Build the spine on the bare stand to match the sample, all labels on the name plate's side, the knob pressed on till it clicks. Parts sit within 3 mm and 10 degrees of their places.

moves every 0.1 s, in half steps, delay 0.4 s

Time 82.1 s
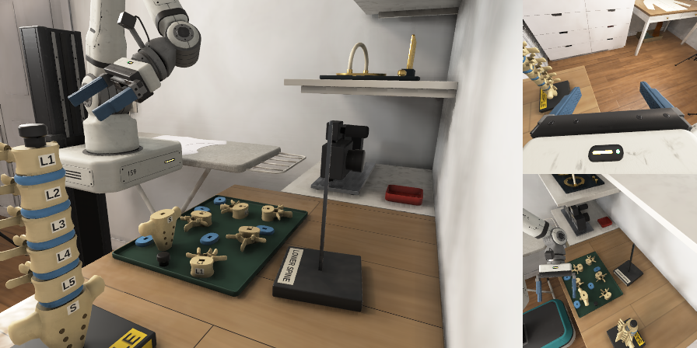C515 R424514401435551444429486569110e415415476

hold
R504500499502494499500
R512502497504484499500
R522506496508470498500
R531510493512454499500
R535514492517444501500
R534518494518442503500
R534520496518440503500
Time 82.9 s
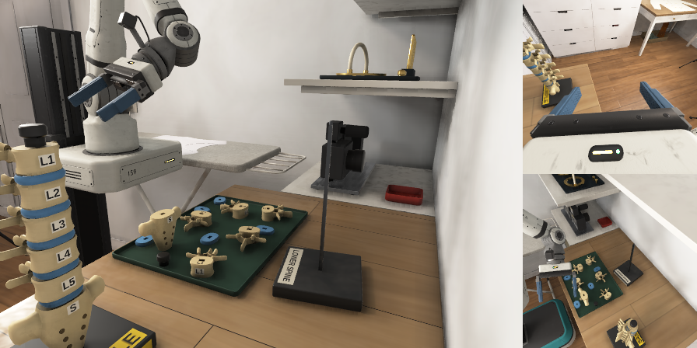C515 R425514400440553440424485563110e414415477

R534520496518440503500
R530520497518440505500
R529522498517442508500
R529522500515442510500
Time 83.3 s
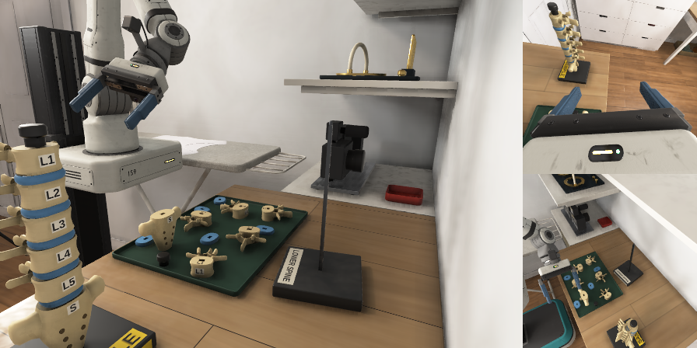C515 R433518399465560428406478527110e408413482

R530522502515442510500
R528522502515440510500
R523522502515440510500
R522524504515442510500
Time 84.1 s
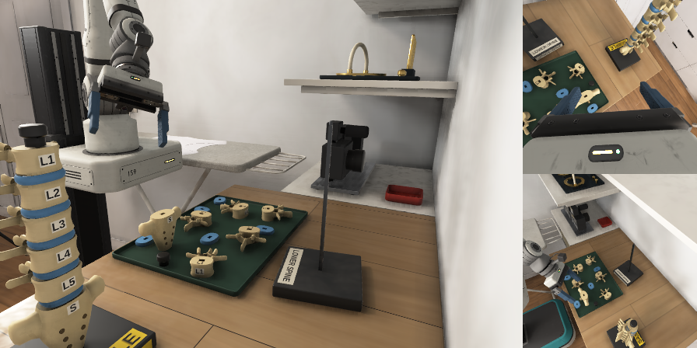C515 R445528399521578441429471436110e400412485

R516516504507454502500
R514514504507458502500
R509510504507470502500
R503508503504482501500
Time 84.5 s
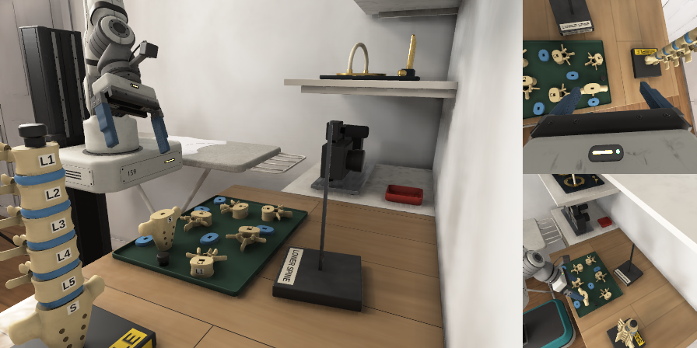C515 R449532401535583458457474413110e401412481

R502504501502492499500
hold
hold
R504504501500492500460
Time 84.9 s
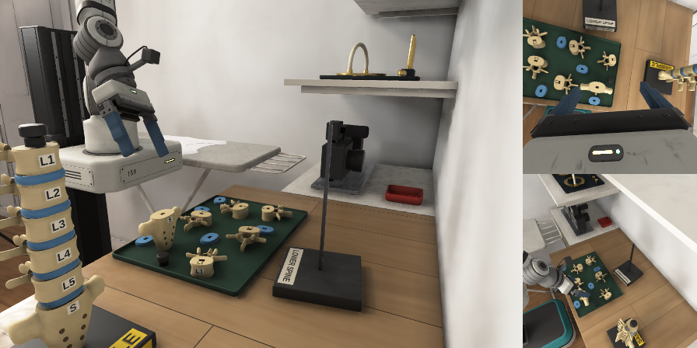C515 R451535401543586472482478404110e402414475

R509510502501482498460
R513520502505466494460
R516528504506452492500
R514532506507444490500
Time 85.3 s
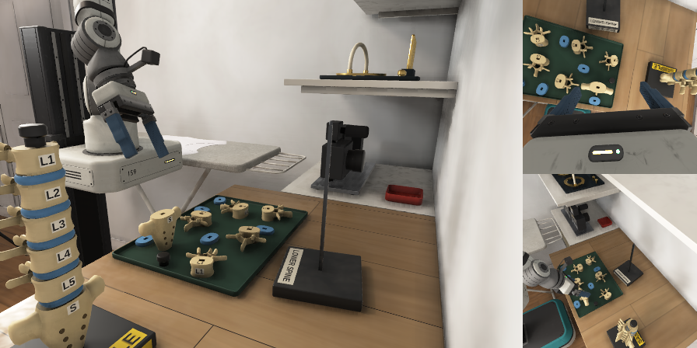C515 R452535402544586474484479404110e403414473

R510532507510442491500
R507530510512440492500
R505528511513440494460
R503528510513440496460
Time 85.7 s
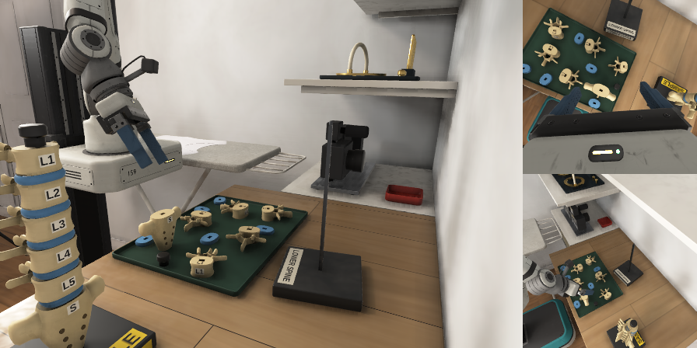C515 R455540402553584490511482402110e405416465

R503530510514440498460
R501532510515440500464
R498532509515442502500
R496530507514448504500
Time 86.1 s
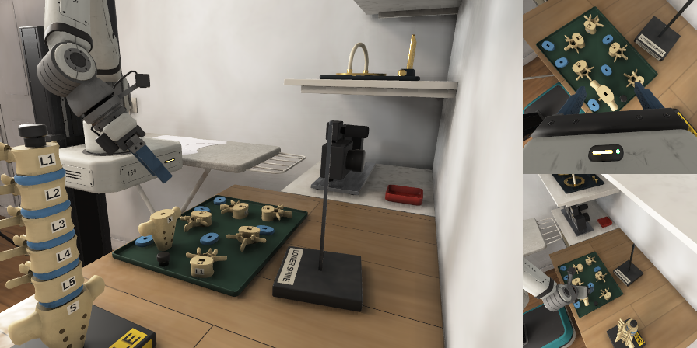C515 R456546405555581522551488415086e408423448

R495530506510456505500
R497528505506470505500
R499524502502486501500
R498514501
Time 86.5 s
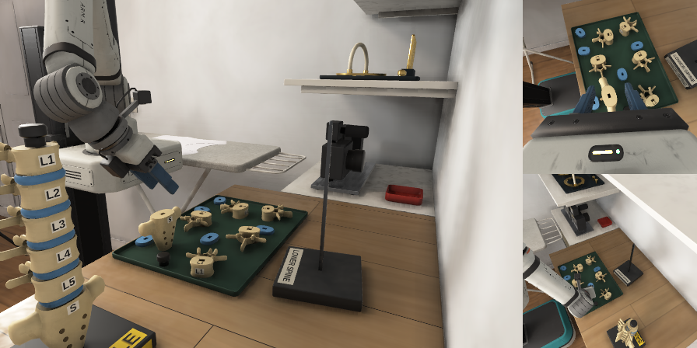C515 R456552406539577551582496443050e414434434

R498504501500500500500
hold
hold
R499508498
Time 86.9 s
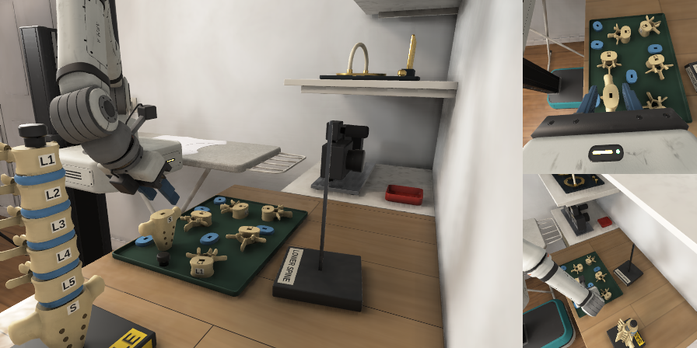C515 R455558407527575560591500459045e419441427

R499518498500502500500
R499526498
R500528500
R500524500
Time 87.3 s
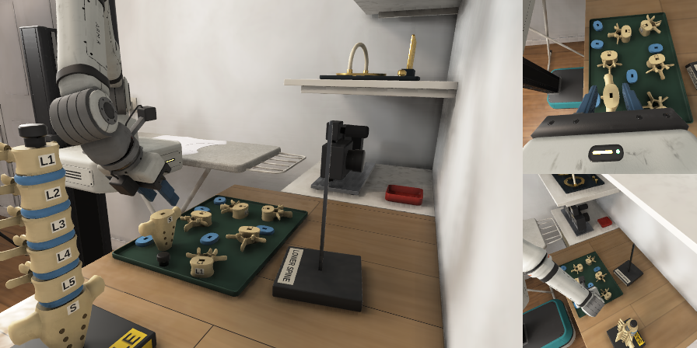C515 R455558407527575560591500459045e419441427

R500518500500500500496
hold
hold
R500500500500500500496
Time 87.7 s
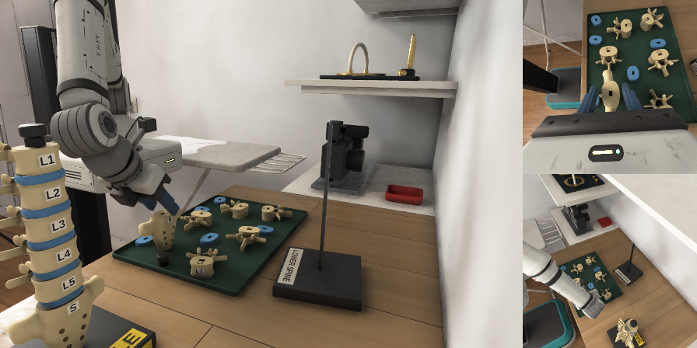C515 R455564407527575560591500459045e420444424

R500500500500500500496
R500500500500500500496
R500500500500500500496
R498500501500500500496
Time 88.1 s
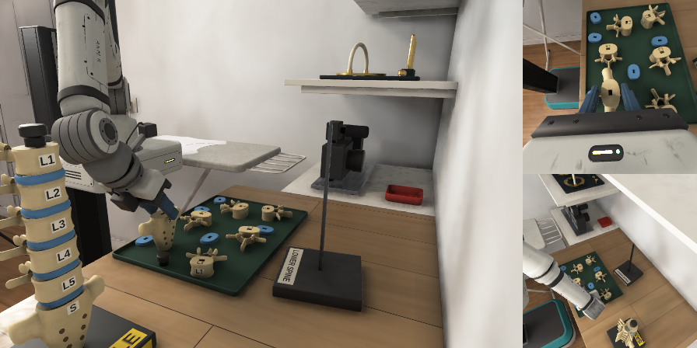C515 R455565407527575560591500459040e420446423

hold
R500500500500500500496
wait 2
R500484500
R500468500
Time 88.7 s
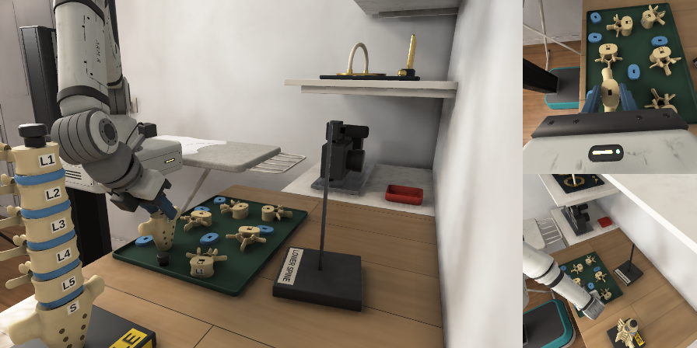C515 R455565407527575560591500459034e420446423

R498454501
R500450500500502500500
R505446496493514498500
R513444494484528496500
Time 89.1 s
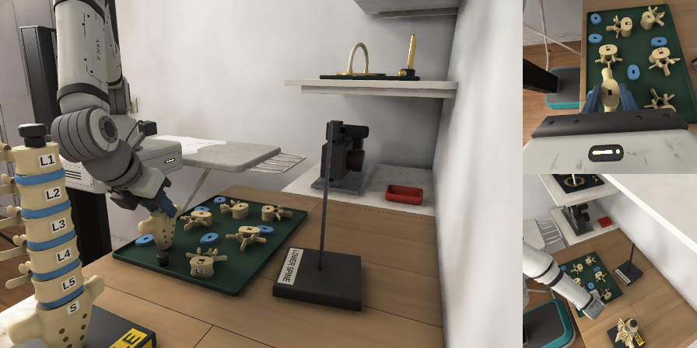C515 R455563407527575560591501459034e420445424

R522436489476540495500
R530432483471548492500
R538434479469552492500
R541436478471554492500
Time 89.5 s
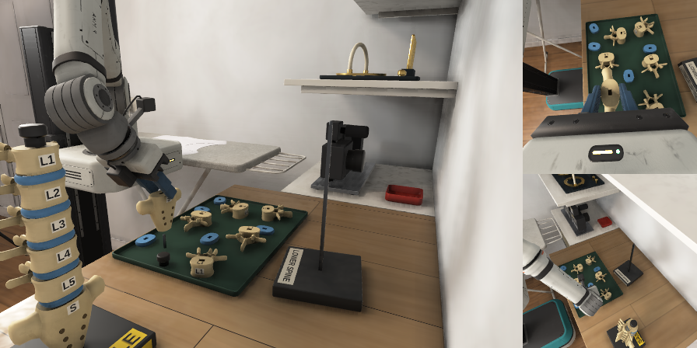C515 R456553406532577555588498452034e418438430

R545436476472554491500
R545438476474556489500
R547440476476556488500
R547440476478556488500
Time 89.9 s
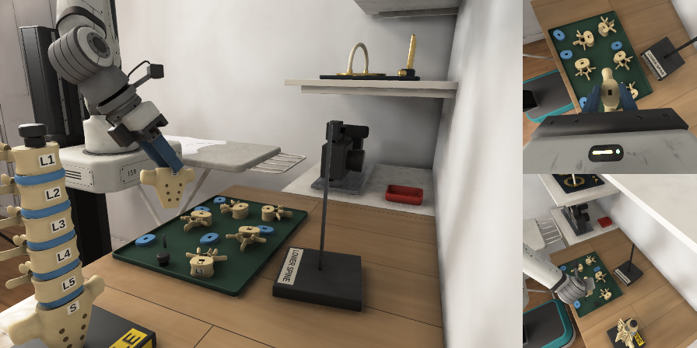C515 R463540403550584523566481427034e411425447

R551440475482558487500
R551442475483558486500
R551442475487558485500
R552444477491558484500
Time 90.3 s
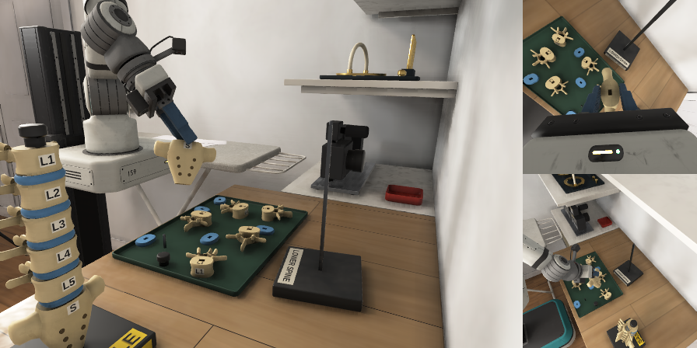C515 R473527397558580485530462412034e408417465

R550448479493556483500
R548450480493554481500
R550450477494554479500
R550452479496556478500
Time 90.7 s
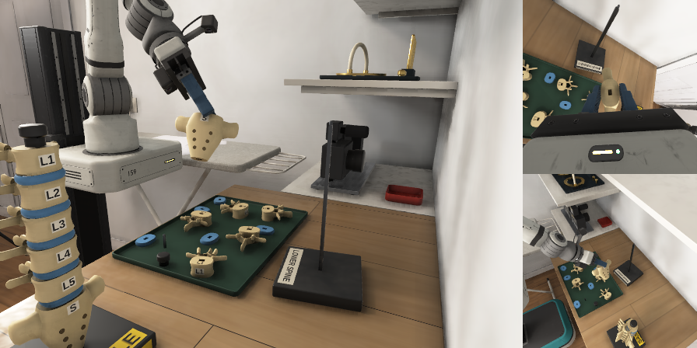C515 R483515392552572453488452413034e408414476

R545458483498552480500
R540466486501544483500
R528474488501532487500
R519484493500522492500
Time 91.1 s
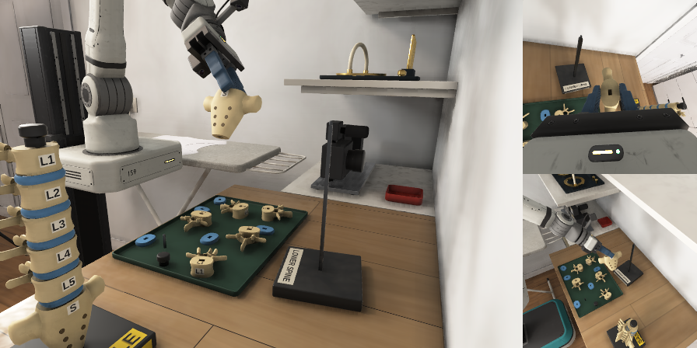C515 R494505388537563432448453428034e413415477

R510492497500512494500
hold
hold
hold
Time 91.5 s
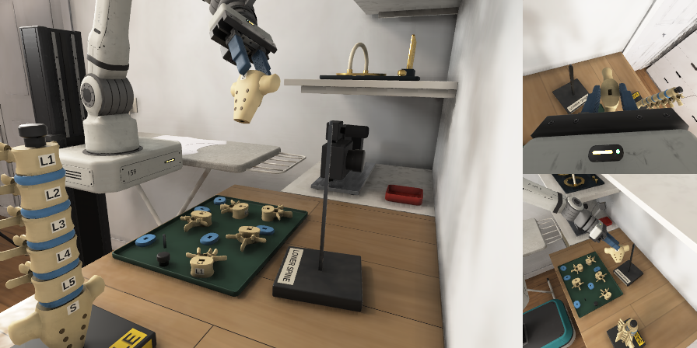C515 R502499385521560423424461449034e422417475

hold
R513492496501508498500
R528484490506518492500
R546480485511534486500
R557476481515548481500
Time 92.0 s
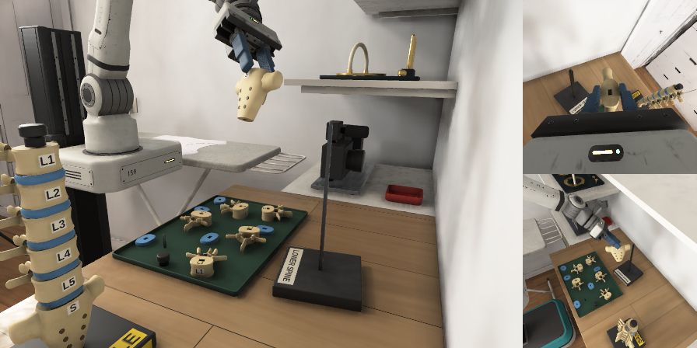C515 R502498385521560423422462450034e422417475

R561476482516556477500
R560478485516556475500
R558482485512556476500
R558488485510554478500
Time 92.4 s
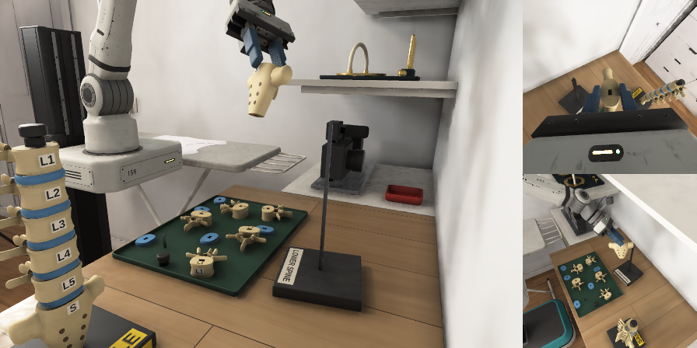C515 R507496383513562423414469460034e428420473

R498498501500500500500
hold
hold
hold
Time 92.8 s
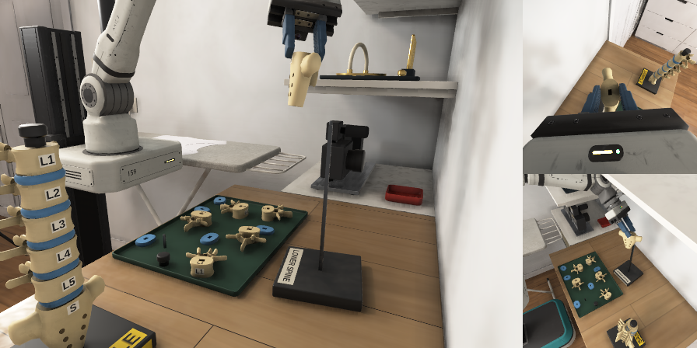C515 R519492379495570429401485492034e443429466

hold
R484510509
R467524516500498500500
R454530522497488505500
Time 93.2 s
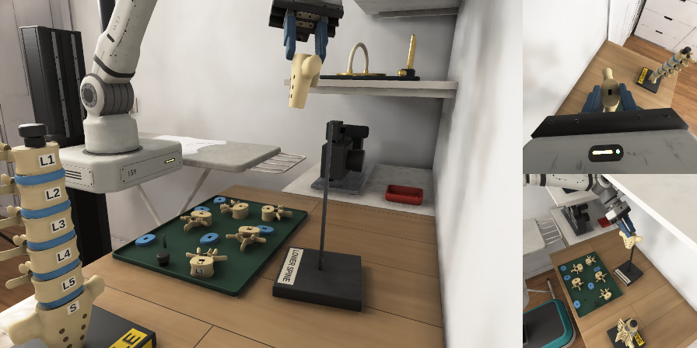C515 R519492379495570429401485492034e443429466

R450530523495476510500
R450530521492460515500
R451526518490448517500
R451524518490440517500
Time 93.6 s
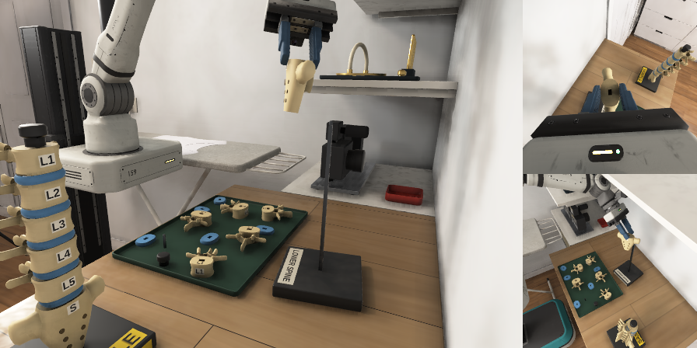C515 R516495381496570429401485492034e441427468

R454522520492438517500
R454520520494438514500
R456520519494438514500
R454522520496436516500
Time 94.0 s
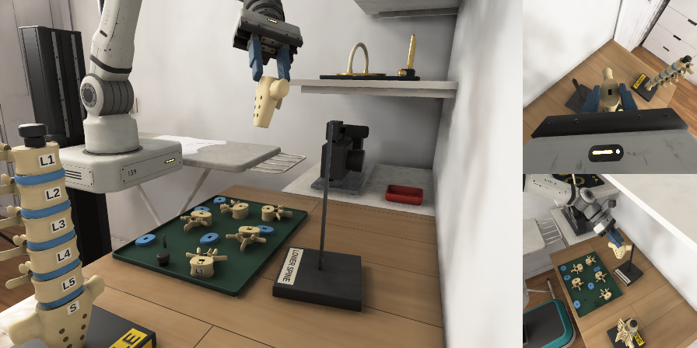C515 R504502386512565425411473462034e425419474

R456522519500440515500
R463518517501454510500
R476512511500468506500
R483508507499476504500
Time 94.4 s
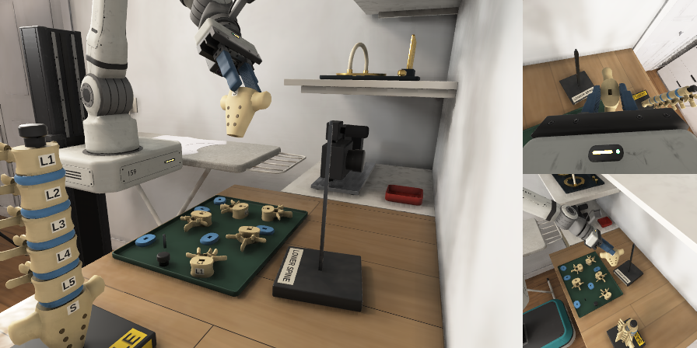C515 R496506389535564432436464432034e415415477

R485508506499478502500
R481508507499478502500
R476510511499468504500
R463518517503452510500
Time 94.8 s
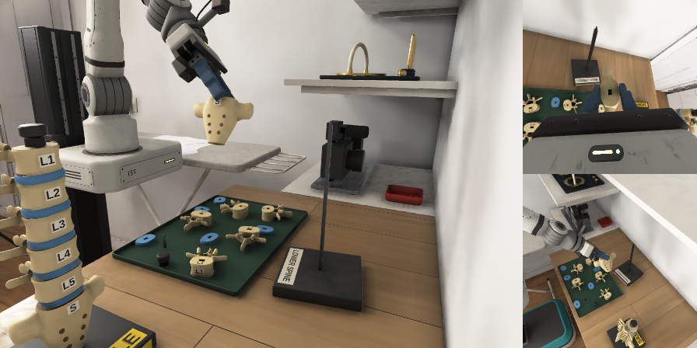C515 R488510393552568449469460414034e407413479

R452524520506440513500
R448528521508436512500
R448528521512436511500
R448530521514438513500
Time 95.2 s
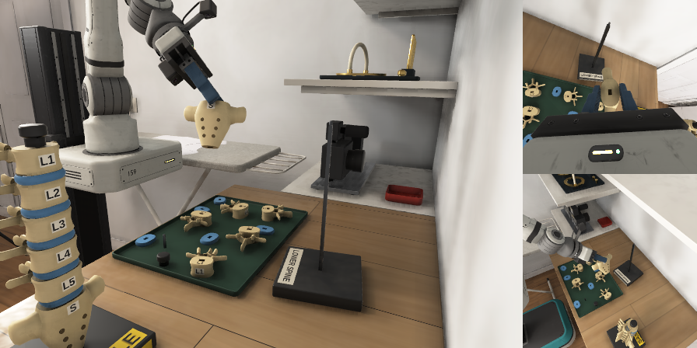C515 R484511394559569458485459410034e406413478

R448530521517438514500
R448532521519440515500
R450536521523440514500
R454540520527442515500
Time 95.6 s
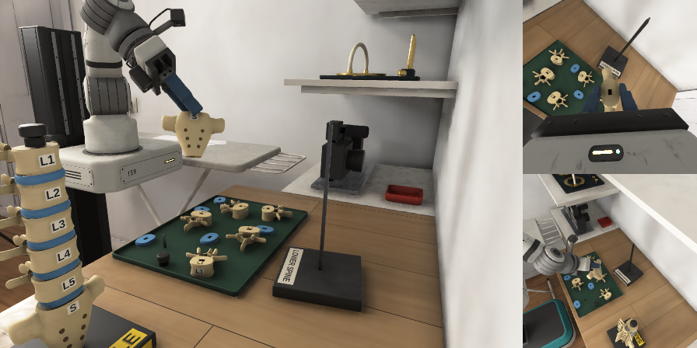C515 R474517399565575491529464411034e405415471

R461542516527446515500
R470542513525452514500
R480538510520462511500
R491534505512478507500
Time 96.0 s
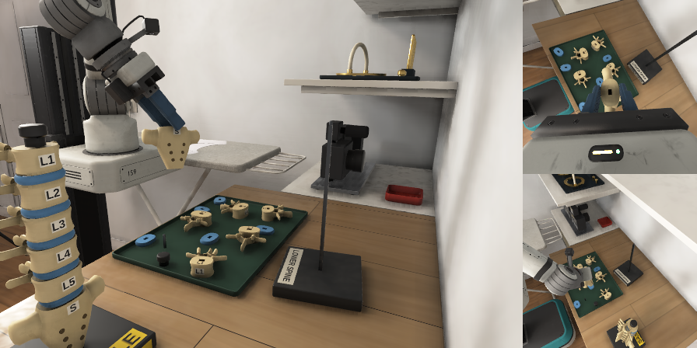C515 R463523404553580528568480429034e407419457

R497522503505490503500
hold
R500500500
hold
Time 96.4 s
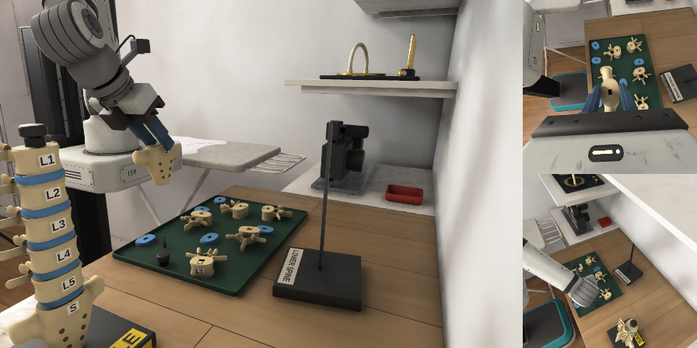C515 R456532407530576557589498455034e413429441

hold
R500504500
R500516500e500516500
R500532500e500534500
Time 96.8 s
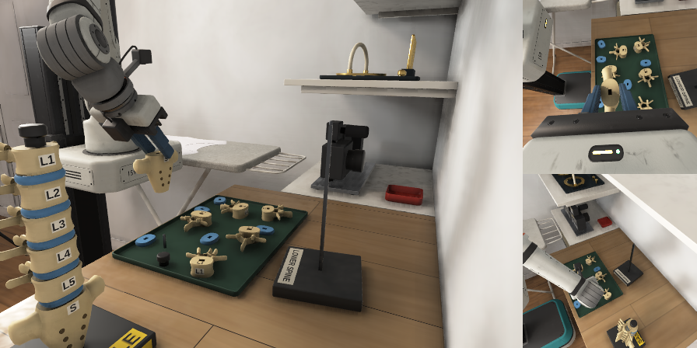C515 R455535407527575560591500459034e415431439

R500544500e500544500
R500552500e501546496
R500548500e501544498
R500542500e500542500
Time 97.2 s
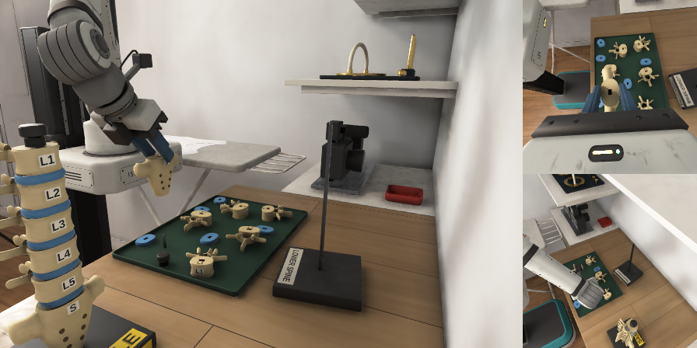C515 R455537407527575560591500459034e415432438

R498538501e499540502
R498540501e500542500
R500536500e499540502
R500522500e498530507
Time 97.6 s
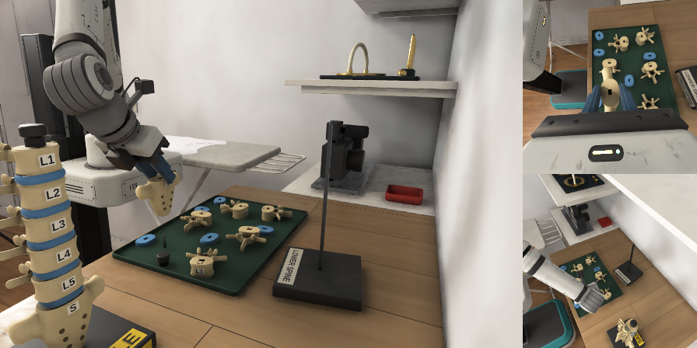C515 R455548407527575560591500459034e415442438

hold
R500498500
hold
hold
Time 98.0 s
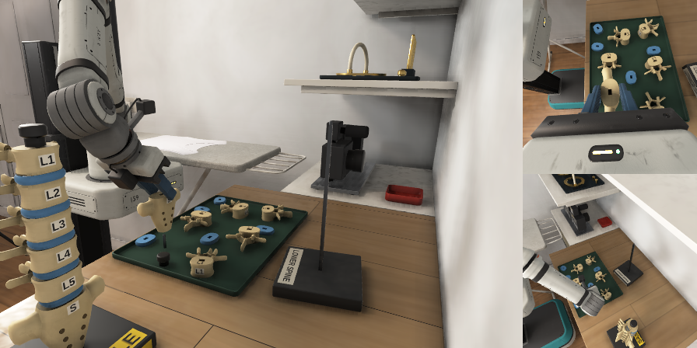C515 R455556407527575560591500459034e415450438

hold
R498502501
R498506499
R499510498
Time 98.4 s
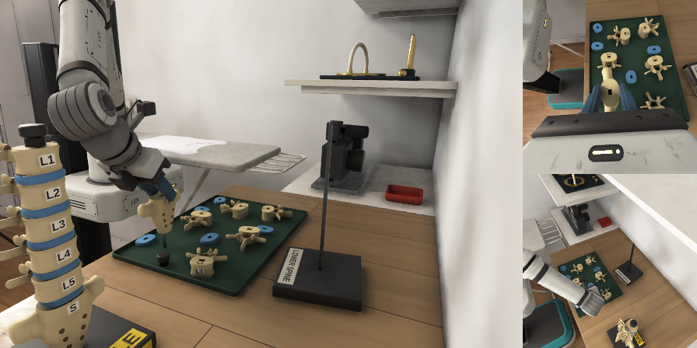C515 R455556407527575560591500459034e415452439

R499512498
R500512500
R500510500
R500510500
R500510500
